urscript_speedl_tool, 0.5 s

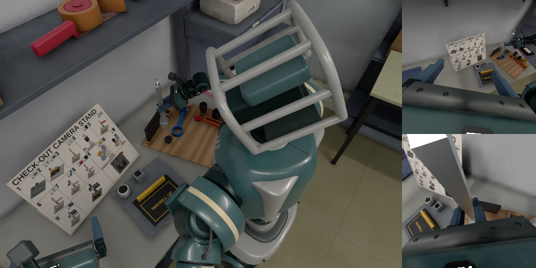R -177 807 789, -82 57 -7, -8 0 100, 20. L -261 501 164, -42 50 76, 90 14 41, 110. Base. Camera 1039, -1 78 62, 100 1 0

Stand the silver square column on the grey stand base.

speedl(in_tool([0.062, -0.182, 0.128, 0.59, 0.01, -0.42]), a=5) # right
rq_move(223) # right
speedl(in_tool([0.000, 0.000, 0.000, 0.00, 0.00, 0.00]), a=5) # left
rq_move(0) # left
set_base([0.000, 0.000, 0.000])
